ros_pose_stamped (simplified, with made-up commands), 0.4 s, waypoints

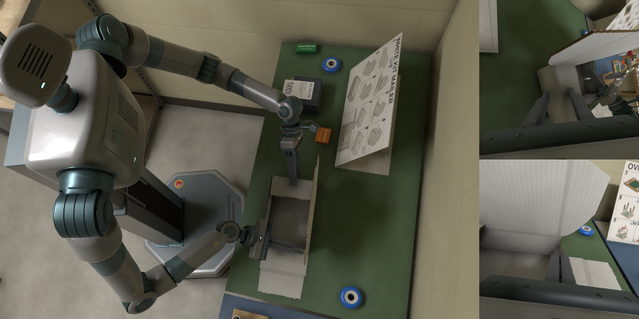R 535 -262 43, 86 -23 -45, -25 -97 0, 2. L 543 -15 77, -1 -72 -70, -25 -67 70, 51. Camera 572 -472 1483, -15 36 -92, 98 -3 -17
right_pose: {position: {x: 0.5354, y: -0.2622, z: 0.0434}, orientation: {x: 0.845, y: -0.109, z: 0.520, w: 0.066}}
right_gripper: {position: 0.0021}
left_pose: {position: {x: 0.5426, y: -0.0153, z: 0.0770}, orientation: {x: 0.913, y: -0.118, z: 0.044, w: 0.387}}
left_gripper: {position: 0.0506}

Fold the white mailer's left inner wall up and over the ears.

right_pose: {position: {x: 0.5347, y: -0.2622, z: 0.0391}, orientation: {x: 0.841, y: -0.110, z: 0.526, w: 0.069}}
right_gripper: {position: 0.0000}
left_pose: {position: {x: 0.5374, y: -0.0275, z: 0.0727}, orientation: {x: 0.953, y: -0.126, z: 0.128, w: 0.244}}
left_gripper: {position: 0.0505}
